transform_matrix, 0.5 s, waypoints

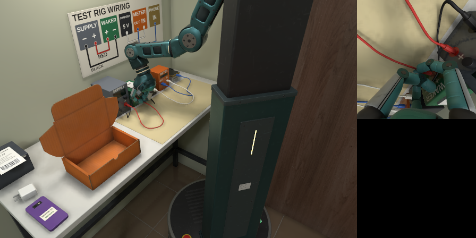R 284 304 32, 17 12 -98, 78 59 21, 16, tips 0 29 106, 8 5 135, -9 5 135. Base. Camera -744 390 641, 80 -20 -57, -24 -97 -1
matrix: -0.598 0.783 0.168 0.284 0.801 0.585 0.123 0.304 -0.002 0.209 -0.978 0.032; gripper: 0.016; thumb: 0.000 0.029 0.106; index: 0.008 0.005 0.135; middle: -0.009 0.005 0.135
base: 0.000 0.000 0.000

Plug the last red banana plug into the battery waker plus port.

matrix: -0.598 0.782 0.176 0.305 0.801 0.582 0.139 0.320 0.006 0.224 -0.975 0.035; gripper: 0.001; thumb: 0.000 0.029 0.103; index: 0.000 0.000 0.129; middle: 0.000 0.000 0.129
